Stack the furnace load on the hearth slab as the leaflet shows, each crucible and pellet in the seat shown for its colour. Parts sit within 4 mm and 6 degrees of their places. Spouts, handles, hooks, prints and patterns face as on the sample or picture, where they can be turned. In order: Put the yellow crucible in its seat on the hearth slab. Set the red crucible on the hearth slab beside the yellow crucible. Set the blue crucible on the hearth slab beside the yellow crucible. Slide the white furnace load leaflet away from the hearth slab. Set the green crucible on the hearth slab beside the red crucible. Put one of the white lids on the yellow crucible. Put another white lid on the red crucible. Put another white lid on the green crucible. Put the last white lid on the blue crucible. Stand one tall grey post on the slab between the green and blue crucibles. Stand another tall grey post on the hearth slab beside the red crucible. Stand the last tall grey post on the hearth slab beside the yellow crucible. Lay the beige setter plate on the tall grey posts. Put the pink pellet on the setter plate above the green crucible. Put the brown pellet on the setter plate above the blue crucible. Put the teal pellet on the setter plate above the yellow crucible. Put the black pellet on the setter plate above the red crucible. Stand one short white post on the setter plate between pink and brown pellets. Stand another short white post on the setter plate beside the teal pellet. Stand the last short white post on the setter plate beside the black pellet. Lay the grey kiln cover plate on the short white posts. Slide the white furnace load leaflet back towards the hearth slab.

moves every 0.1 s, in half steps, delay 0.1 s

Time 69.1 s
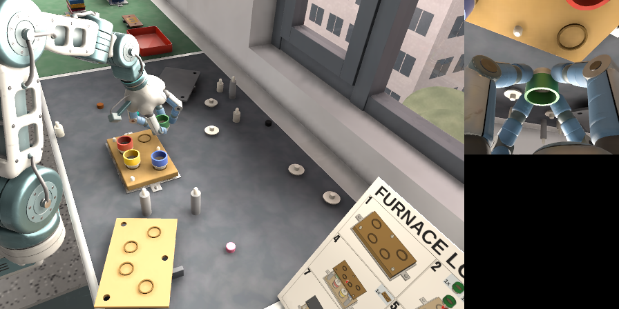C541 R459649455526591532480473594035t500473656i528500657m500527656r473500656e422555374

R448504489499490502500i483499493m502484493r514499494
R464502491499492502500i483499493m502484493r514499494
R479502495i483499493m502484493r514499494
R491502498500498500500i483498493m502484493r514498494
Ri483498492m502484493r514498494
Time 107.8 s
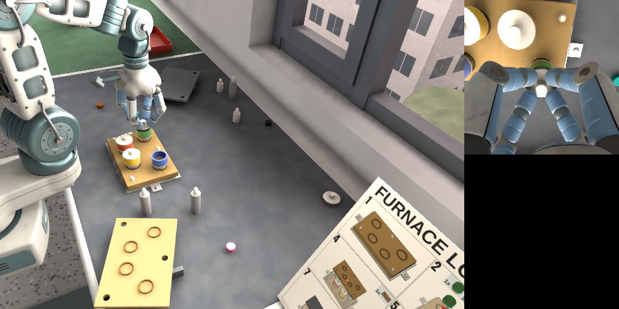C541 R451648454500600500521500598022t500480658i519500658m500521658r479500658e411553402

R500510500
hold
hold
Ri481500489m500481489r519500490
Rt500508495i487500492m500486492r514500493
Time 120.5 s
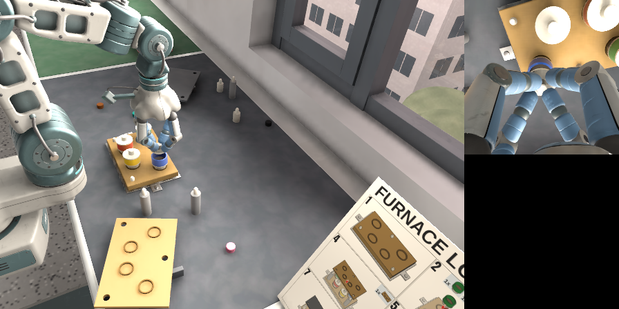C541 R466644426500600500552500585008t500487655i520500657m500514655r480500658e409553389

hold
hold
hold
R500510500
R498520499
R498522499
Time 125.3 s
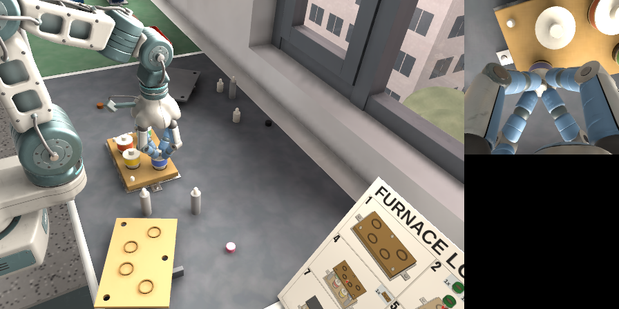C541 R466649426500600500552500585008t500486655i520500657m500513654r480500658e411553390

Rt500492501i501500498m500508501r499500498
Rt500486502i509500500m500515503r492500500
Rt500486502i510500500m500516503r491500500
Ri508500501r492500501
Rm500505501
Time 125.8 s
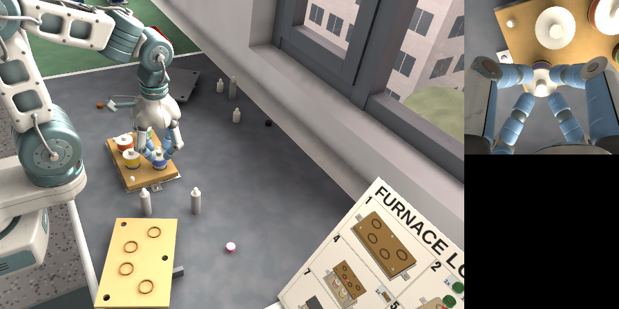C541 R466649426500600500552500585038t500471657i528500657m500528657r472500657e411553390

Rm500501500r499500500
R500494500t500501500
R502476501t500501500
R504458511
R521454543502494497500
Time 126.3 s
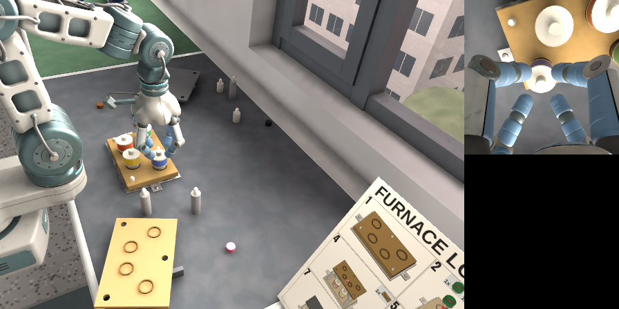C541 R466646426500600500552500585039t500471657i529500657m500529657r471500657e411553390

R538460580505488494500
R548476603506484492500
R552488611508480489500
R554494612510476487500
R554498612511474486500
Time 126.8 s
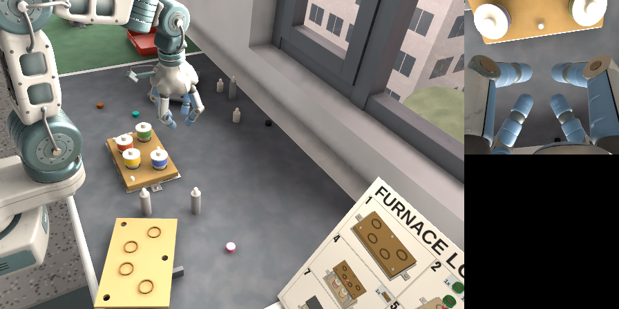C541 R477638450506600505540493591039t500471657i529500657m500529657r471500657e419553400

R554500612512474484500
R554500612512472484500
R554500612512472484500
R554502612513472482500
R554502612513472482500
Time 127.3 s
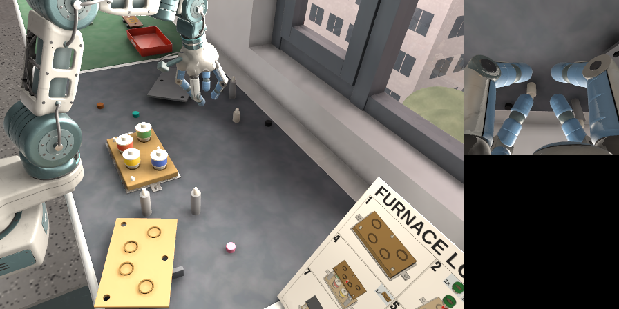C541 R492638480516597517515481597039t500471657i529500657m500529657r471500657e431557417

R554500612514472485500
R557502612512474487500
R556504609510478487500
R548504600508484489500
R541506585507488490500
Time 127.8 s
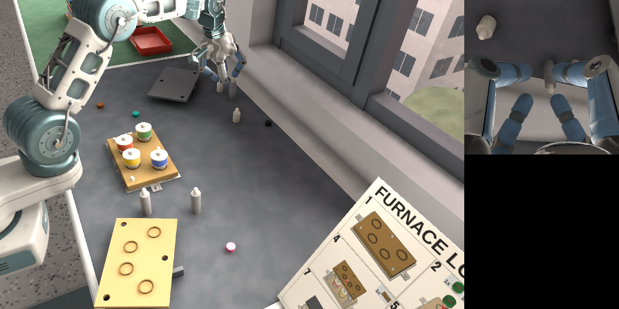C541 R506638509522593529490472596039t500471657i529500657m500529657r471500657e443570434

R532508564506492495500
R523508542
R512504521
R505500506501500498500
hold
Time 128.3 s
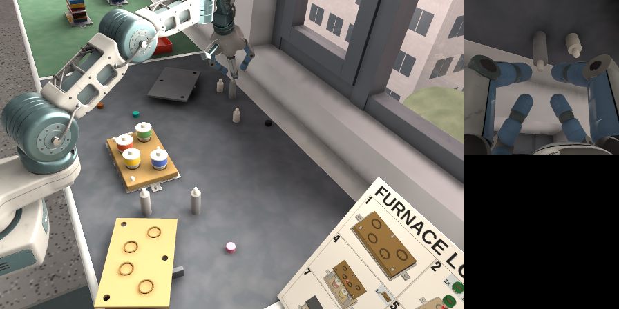C541 R512640522523592533484470594039t500471657i529500657m500529657r471500657e450587446

hold
R500520500
R500538500
R501550498
R501550498
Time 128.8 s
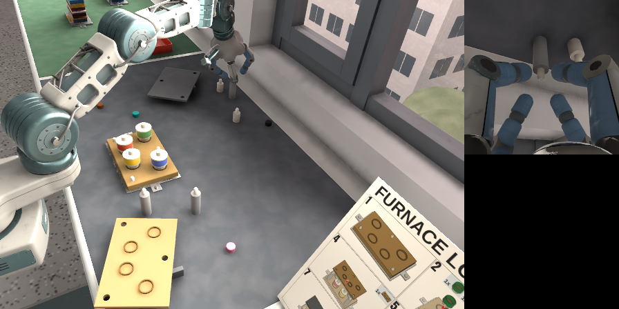C541 R512646522523592533484470594039t500471657i529500657m500529657r471500657e450586446

R501542498501500498500
R500530500
R498514499
R498504499
hold
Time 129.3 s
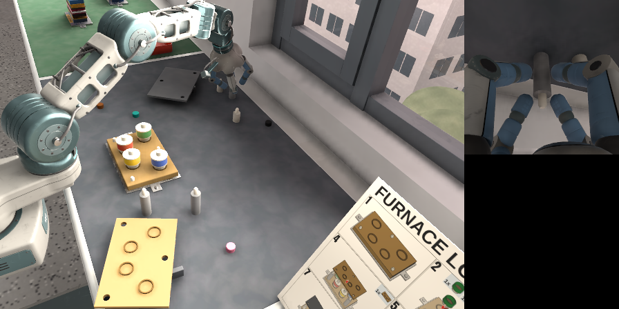C541 R512653522524591534484469594039t500471657i529500657m500529657r471500657e450586445

hold
Rt500512500i489500500m500488500r511500500
hold
Rt500511500i489500500m500488500r512500500
Rt500503499i496500499m500496499r504500499
Rt500506496i491500495m500490494r508500495
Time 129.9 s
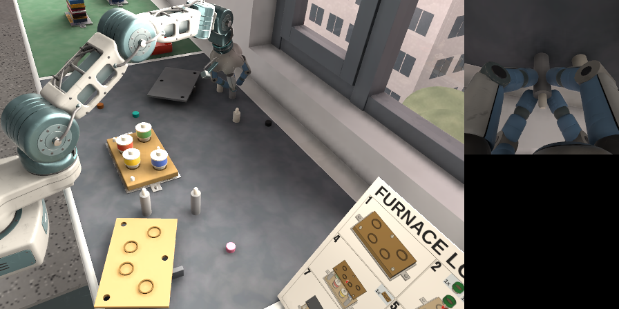C541 R512653522524591534484469594020t500481658i520500658m500520659r481500658e450586445

Rt500510493i485500491m500484490r514500491
R498488499t500511494i483500491m500483490r516500491
R495466494t500507497i490500495m500489495r509500496
R481452476m500490495r508500496
R459454445500504500500
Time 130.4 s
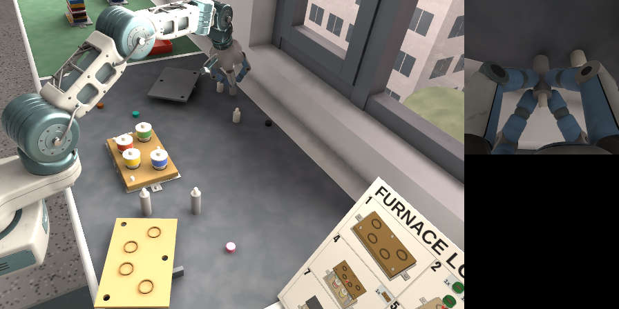C541 R510648520524591534484469594018t500482657i519500657m500519656r482500656e448581443

R452466437t500509496i487500494m500487494r511500495
R471484461499504502500t500510495i485500492m500485492r513500493
R493498490i484500492m500484492r514500493
Rt500508496i487500494m500487494r511500495
Rt500506497i490500495m500490495r508500496
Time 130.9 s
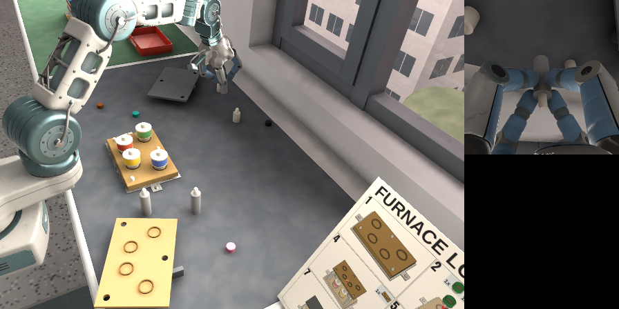C541 R504643511524591533487470594018t500482657i519500657m500519656r482500656e442571435

hold
R500500497t500507497
R498500493
R494498488500502500500
R492496484e501492478
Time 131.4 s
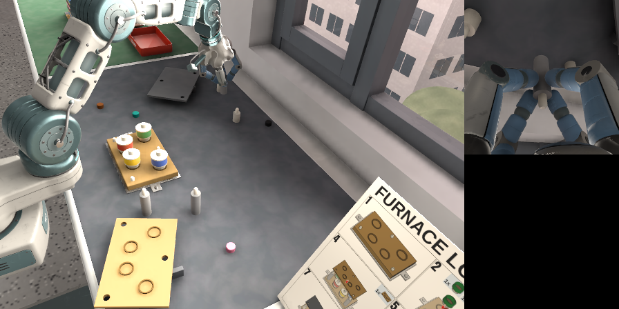C541 R503643510524591533487470594018t500482657i519500657m500519656r482500656e442570435

R488496479499504502500e503490470
R488494469500506503500e501486466
R482496464e497484460
R478496459500504500500e496482452
R475496449499506502500e493482445
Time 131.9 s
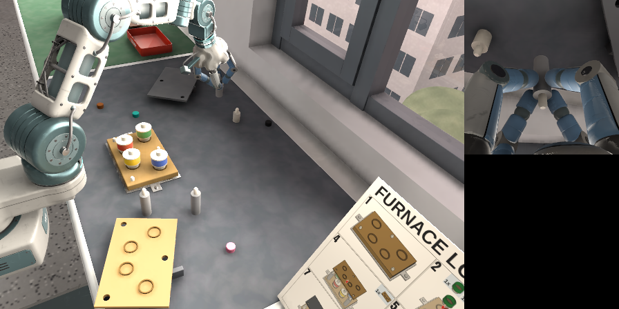C541 R499643503524592532491469595018t500482657i519500657m500519656r482500656e442567427

R471494441500508503500e490480440
R466496438499508502500i488499494m501489495r509499496e486482435
R463496433499506502500t500509496i486499493m501487494r510499495e484482428
R459498425499506502500t500508496i488499494m501489495r509499496e480482423
R456498422499508502500i488499494m501489495r508499496e477482421
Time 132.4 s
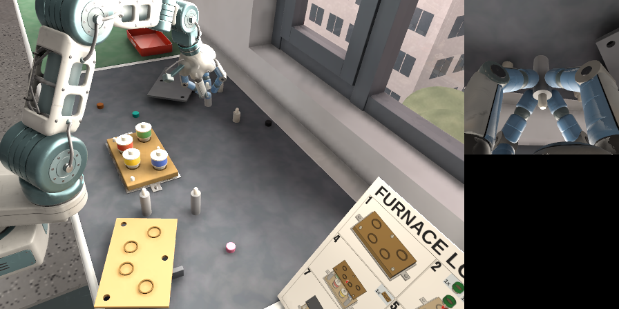C541 R491641487526592530497469595018t500482657i519500657m500519656r482500656e438562410

R451498421499508502500t500509496i486499493m501487494r510499496e472482420
R450500420499506502500t500510495i485499491m501485492r512499494e470484420
R448502419499506502500i484499491m501484492r513499494e468486422
R448502422498506499500i484499492m501484492r513499494e467488423
R450502426498504499500i484499492m501485492r513499494e468490426
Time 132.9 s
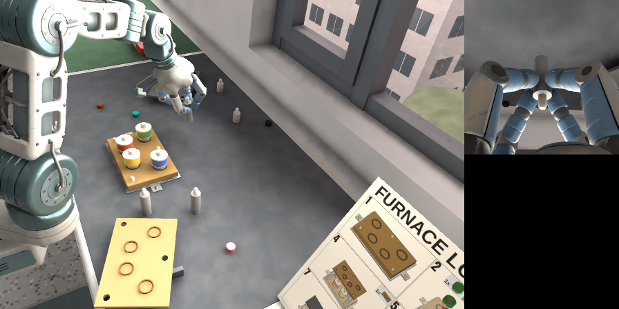C541 R478642465528592528504470595018t500482656i519500656m500519656r482500656e431557389

R452502430499504502500t500508496i487499493m501487494r510499495e467490433
R456502438499504502500t500507496i488499494m501489495r508499496e471494441
R459502445498504499500t500508496i487499493m501487494r510499495
R464504451498504499500t500507497i488499494m501489495r508499496
R471502461i488499494m501489495r508499496
